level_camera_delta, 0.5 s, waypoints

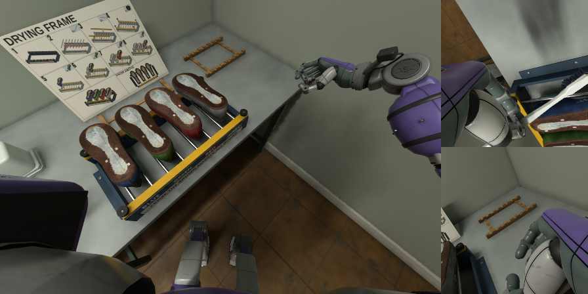R 228 342 391, -82 57 -5, -2 5 100, 13, tips 17 27 107, 17 67 108, 6 44 74, -10 40 66. L -423 295 41, 67 27 69, -17 -85 49, 0, tips 15 -38 124, 20 -53 125, 3 -52 125, -12 -52 121. Base. Head 6 63. Camera 535, 0 89 45, 100 0 0

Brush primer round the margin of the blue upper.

R500500500500500500501t500500500i500500500m500500500r500500500 L500500500500501500500t503465481i499524487m501508496r500503499 B467555501 E500500
